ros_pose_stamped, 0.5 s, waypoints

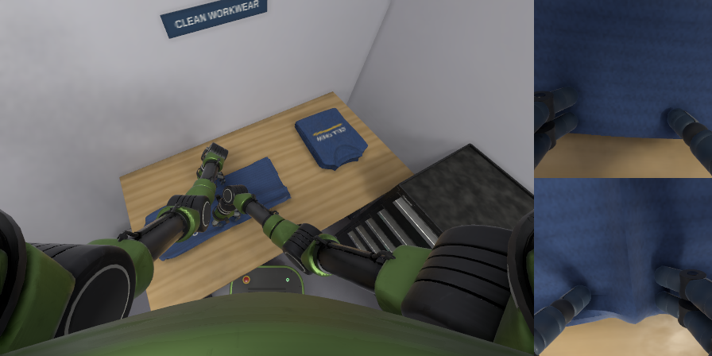R 378 181 20, 0 0 -100, 48 -88 0, 52, tips 0 -35 145, 12 34 146, -12 34 146. L 556 270 30, 0 0 -100, -48 88 1, 74, tips 0 46 145, 12 -45 147, -12 -45 146. Base. Head 0 62. Camera 98 1 974, 47 0 -88, 0 -100 0
right_pose: {position: {x: 0.3784, y: 0.1814, z: 0.0203}, orientation: {x: -0.969, y: -0.249, z: 0.000, w: 0.001}}
right_gripper: {position: 0.0520}
right_thumb: {thumb_x: 0.0000, thumb_y: -0.0354, thumb_z: 0.1450}
right_index: {index_x: 0.0115, index_y: 0.0336, index_z: 0.1460}
right_middle: {middle_x: -0.0115, middle_y: 0.0337, middle_z: 0.1459}
left_pose: {position: {x: 0.5555, y: 0.2705, z: 0.0302}, orientation: {x: 0.248, y: -0.969, z: -0.003, w: 0.001}}
left_gripper: {position: 0.0736}
left_thumb: {thumb_x: 0.0000, thumb_y: 0.0459, thumb_z: 0.1453}
left_index: {index_x: 0.0115, index_y: -0.0447, index_z: 0.1467}
left_middle: {middle_x: -0.0115, middle_y: -0.0450, middle_z: 0.1464}
base: {forward: 0.0000, left: 0.0000, turn_left: 0.000}
head: {pan: 0.000, tilt: 1.083}

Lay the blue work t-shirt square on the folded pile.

right_pose: {position: {x: 0.3780, y: 0.1805, z: 0.0164}, orientation: {x: -0.969, y: -0.249, z: 0.000, w: 0.002}}
right_gripper: {position: 0.0527}
right_index: {index_x: 0.0115, index_y: 0.0347, index_z: 0.1461}
right_middle: {middle_x: -0.0115, middle_y: 0.0348, middle_z: 0.1460}
left_pose: {position: {x: 0.5574, y: 0.2714, z: 0.0153}, orientation: {x: 0.248, y: -0.969, z: 0.003, w: -0.001}}
left_gripper: {position: 0.0737}
left_thumb: {thumb_x: 0.0000, thumb_y: 0.0461, thumb_z: 0.1453}
left_index: {index_x: 0.0115, index_y: -0.0450, index_z: 0.1467}
base: {forward: 0.0000, left: -0.0001, turn_left: 0.000}
head: {pan: -0.001, tilt: 1.083}
